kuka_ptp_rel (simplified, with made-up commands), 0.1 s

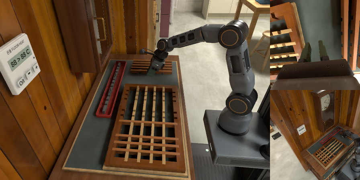R joints 32 15 104 20 42 -46, 499 -226 864, 42 1 -91, 1 -100 -1, 24. Torso joints 308. Camera 455 761 1488, 11 -79 -61, -99 -12 -3

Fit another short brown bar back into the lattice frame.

PTP_REL {A1 2.38, A2 2.26, A3 -3.20, A4 0.57, A5 1.63, A6 -2.33}
